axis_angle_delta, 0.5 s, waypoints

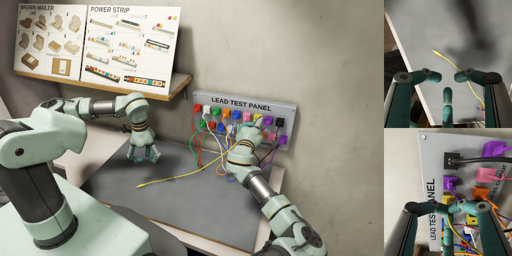R 743 -55 252, 98 20 -1, -10 43 -90, 1, tips 0 -8 131, 8 4 132, -7 5 132. L 460 260 142, 0 -1 -100, 83 55 0, 27, tips 0 21 133, 19 -11 133, -19 -11 132. Base. Camera -52 -350 799, 66 50 -56, 57 -82 -6

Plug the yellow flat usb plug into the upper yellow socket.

right position: 0.7 0.1 -0.1; rotation: 0.00 0.21 -0.98 0.2; gripper: 0.0; thumb: 0.0 0.7 -0.4; index: -1.1 -0.5 -0.8; middle: 1.0 -0.6 -0.8
left position: 0.1 0.0 -0.1; rotation: -0.78 0.61 -0.13 0.1; gripper: 2.7; thumb: 0.0 0.0 0.0; index: 0.0 0.0 0.0; middle: 0.0 0.0 0.0
base: 0.0 0.0 0.0
